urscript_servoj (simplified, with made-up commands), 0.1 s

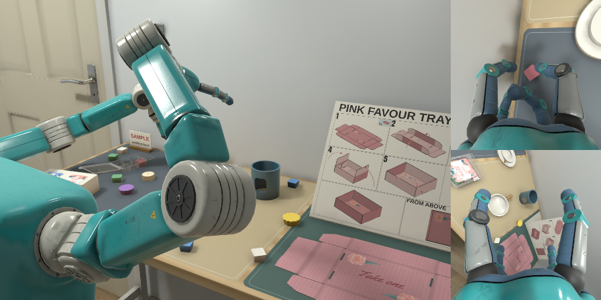R joints 41 121 36 119 -59 87 -68, 338 -305 310, 73 13 -67, 42 -86 28, 126, tips 0 -73 123, 72 0 123, 0 72 123, -72 0 123. L joints 96 27 -45 61 -113 78 -80, 691 26 63, 46 -36 -81, -62 -78 -1, 43, tips 0 28 123, 28 0 123, 0 -29 123, 17 0 79. Torso joints 202. Base. Camera -323 -848 540, 76 54 -35, 57 -82 -2
right: servoj([0.7171, 2.1045, 0.6222, 2.0715, -1.0260, 1.5124, -1.1826])
right: rq_move(0)
right: set_thumb([0.000, -0.073, 0.123])
right: set_index([0.072, 0.000, 0.123])
right: set_middle([0.000, 0.072, 0.123])
right: set_ring([-0.072, 0.000, 0.123])
left: servoj([1.6810, 0.4636, -0.7826, 1.0572, -1.9792, 1.3565, -1.3896])
left: rq_move(168)
left: set_thumb([0.000, 0.028, 0.123])
left: set_index([0.028, 0.000, 0.123])
left: set_middle([0.000, -0.029, 0.123])
left: set_ring([0.017, 0.000, 0.079])
set_torso([0.202])
set_base([0.000, 0.000, 0.0000])

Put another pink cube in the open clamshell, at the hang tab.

left: servoj([1.6787, 0.4598, -0.7842, 1.0496, -1.9796, 1.3487, -1.3967])
left: rq_move(167)
